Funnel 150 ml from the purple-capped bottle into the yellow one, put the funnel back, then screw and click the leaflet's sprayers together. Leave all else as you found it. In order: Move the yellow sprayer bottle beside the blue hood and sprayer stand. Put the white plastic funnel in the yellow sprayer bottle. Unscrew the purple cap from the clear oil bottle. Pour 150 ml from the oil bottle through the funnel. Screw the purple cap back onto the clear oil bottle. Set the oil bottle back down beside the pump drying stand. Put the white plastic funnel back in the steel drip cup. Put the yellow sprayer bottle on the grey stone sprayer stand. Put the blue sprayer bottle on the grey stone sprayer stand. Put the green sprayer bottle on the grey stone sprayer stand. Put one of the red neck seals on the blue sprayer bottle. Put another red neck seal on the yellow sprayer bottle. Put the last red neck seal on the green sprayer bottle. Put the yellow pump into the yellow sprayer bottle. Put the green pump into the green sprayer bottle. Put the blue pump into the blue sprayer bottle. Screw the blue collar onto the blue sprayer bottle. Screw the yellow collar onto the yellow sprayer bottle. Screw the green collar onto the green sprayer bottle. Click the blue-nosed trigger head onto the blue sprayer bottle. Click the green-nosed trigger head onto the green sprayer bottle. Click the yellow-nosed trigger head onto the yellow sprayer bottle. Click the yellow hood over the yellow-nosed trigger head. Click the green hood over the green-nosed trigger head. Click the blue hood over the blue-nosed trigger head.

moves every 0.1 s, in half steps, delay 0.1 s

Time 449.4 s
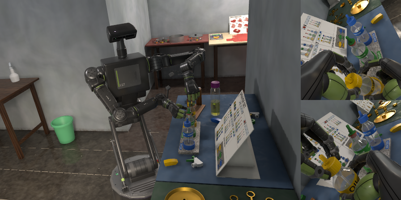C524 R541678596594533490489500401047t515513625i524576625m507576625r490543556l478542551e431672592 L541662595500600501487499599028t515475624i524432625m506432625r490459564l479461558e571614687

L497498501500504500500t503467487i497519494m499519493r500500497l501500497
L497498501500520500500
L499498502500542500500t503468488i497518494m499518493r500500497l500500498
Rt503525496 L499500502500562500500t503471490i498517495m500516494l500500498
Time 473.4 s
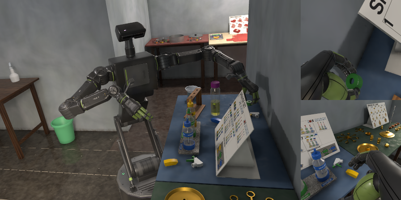C524 R482654549565575513532489406074t515502625i524591625m507591625r490540566l478539560e368642566 L627665590499600500435500576028t515476624i524434625m506432625r490458557l478459551e586611681

R603558541519512462500 L463372494500496500500
R600556542516512462500 L463372494502496501500
R598556541515512464500e585606568 L460374492502496501500e496456473
R586550534514510469500e575586571 L449386489502496501500
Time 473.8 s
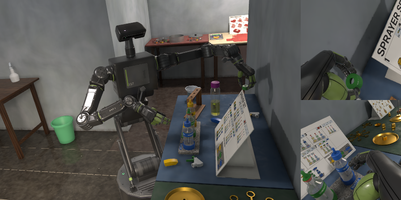C524 R506665559584552516522495403074t515502625i524591625m507591625r490540566l478539560e386667573 L620638589500600500433500574028t515476624i524434625m506432625r490458556l478458551e586606680

R564540527510508475500e558562564 L434408484500496500500
R542526517506506485500e542540545 L412440476501496498500
R526514508503504492500e530520523 L392470470503496499500
R522510503 L379488468502496501500
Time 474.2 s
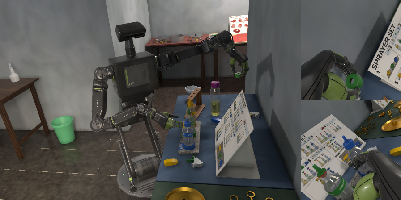C524 R521673565593534515516500401074t515502625i524591625m507591625r490540566l478539560e399680586 L607619586500600500431500572028t515476624i524434625m506432625r490458556l478458551e585597674

R531512504 L375496467499496502500
R539514507 L375498467500494500500
R543514508 L375498467502494501500e481458443
R537512506 L375502467501496503500e475456437
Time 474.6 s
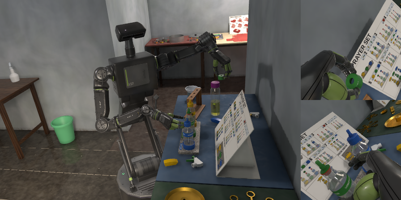C524 R529675566593533514515500401074t515502625i524591625m507591625r490540566l478539560e406683588 L581618578500600501428500569028t515476624i524434625m506432625r490458556l478458551e583592666

R525508505 L379510468500496500500e473458438
R512504503 L388532472500494500500e469464435
L399556474500492500500
R499498502 L411576478499492502500
